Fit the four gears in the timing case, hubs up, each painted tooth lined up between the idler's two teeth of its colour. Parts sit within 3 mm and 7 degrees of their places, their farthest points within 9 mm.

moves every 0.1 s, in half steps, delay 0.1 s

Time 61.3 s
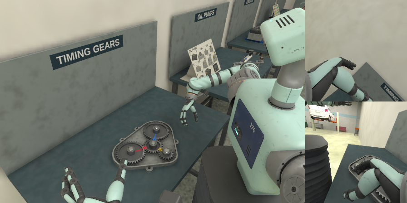C534 R552669456529580447413499450056t512505605i520574606m505574605e627611493 L474579311476497597597499524081t513510603i518411604m503411605e568590235

hold
hold
hold
hold
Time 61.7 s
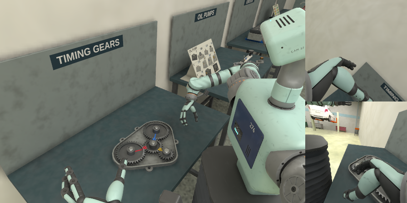C534 R552669456529580447413499450056t512505605i520574606m505574605e627611493 L474579311476497597597499524081t513510603i518411604m503411605e568590235

hold
hold
hold
hold
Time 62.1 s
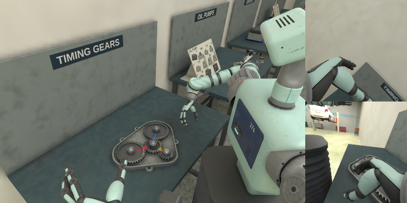C534 R552669456529580447413499450056t512505605i520574606m505574605e626611493 L474579311476497597597499524081t513510603i518411604m503411605e568590235

done
